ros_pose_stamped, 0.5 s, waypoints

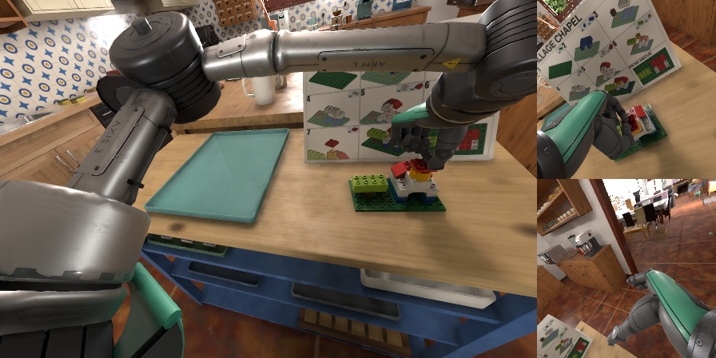R 467 -318 424, 72 43 -54, 50 -86 -1, 96, tips 15 -12 123, 21 106 124, 4 106 125, -13 107 122, -28 104 102. L 580 41 96, 2 -4 -100, -89 -46 1, 0, tips 18 -37 105, 19 -54 107, 6 -43 73, -10 -40 65, -21 -39 59. Base. Head 38 25. Camera 212 56 347, 54 56 -63, 58 -79 -19
right_pose: {position: {x: 0.4669, y: -0.3179, z: 0.4237}, orientation: {x: -0.848, y: -0.225, z: -0.462, w: 0.129}}
right_gripper: {position: 0.0960}
right_thumb: {thumb_x: 0.0149, thumb_y: -0.0120, thumb_z: 0.1231}
right_index: {index_x: 0.0211, index_y: 0.1056, index_z: 0.1242}
right_middle: {middle_x: 0.0039, middle_y: 0.1063, middle_z: 0.1253}
right_ring: {ring_x: -0.0125, ring_y: 0.1067, ring_z: 0.1216}
right_little: {little_x: -0.0281, little_y: 0.1044, little_z: 0.1022}
left_pose: {position: {x: 0.5803, y: 0.0406, z: 0.0959}, orientation: {x: 0.855, y: -0.518, z: 0.019, w: 0.015}}
left_gripper: {position: 0.0000}
left_thumb: {thumb_x: 0.0175, thumb_y: -0.0369, thumb_z: 0.1050}
left_index: {index_x: 0.0190, index_y: -0.0540, index_z: 0.1069}
left_middle: {middle_x: 0.0062, middle_y: -0.0431, middle_z: 0.0732}
left_ring: {ring_x: -0.0099, ring_y: -0.0402, ring_z: 0.0649}
left_little: {little_x: -0.0210, little_y: -0.0390, little_z: 0.0588}
base: {forward: 0.0000, left: 0.0000, turn_left: 0.000}
head: {pan: 0.662, tilt: 0.437}

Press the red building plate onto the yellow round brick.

right_pose: {position: {x: 0.4670, y: -0.3179, z: 0.4236}, orientation: {x: -0.848, y: -0.225, z: -0.461, w: 0.129}}
left_pose: {position: {x: 0.5802, y: 0.0405, z: 0.0734}, orientation: {x: 0.855, y: -0.518, z: 0.018, w: 0.015}}
left_gripper: {position: 0.0001}
left_thumb: {thumb_x: 0.0175, thumb_y: -0.0374, thumb_z: 0.1066}
left_index: {index_x: 0.0181, index_y: -0.0574, index_z: 0.1083}
left_middle: {middle_x: 0.0064, middle_y: -0.0432, middle_z: 0.0747}
left_ring: {ring_x: -0.0100, ring_y: -0.0402, ring_z: 0.0651}
left_little: {little_x: -0.0211, little_y: -0.0390, little_z: 0.0596}
base: {forward: -0.0001, left: 0.0000, turn_left: 0.000}
